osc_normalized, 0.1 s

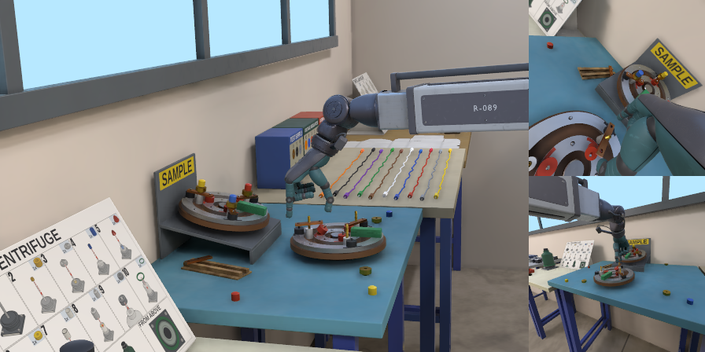R 630 -136 946, -14 -3 -99, 97 21 -14, 45, tips 15 4 122, 15 91 122, 6 36 87, -9 31 78, -18 32 70. Base. Camera 273 1432 1369, 27 -94 -21, -96 -27 -4

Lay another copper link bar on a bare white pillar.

[-0.001, 0.001, -0.009, -0.001, -0.014, 0.008, 0.03, 0.000, 0.000, 0.000, 0.000, 0.000, 0.000, 0.000, 0.000, 0.000, 0.000, 0.000, 0.000, 0.000, 0.000, 0.000, 0.000, 0.000, 0.000]
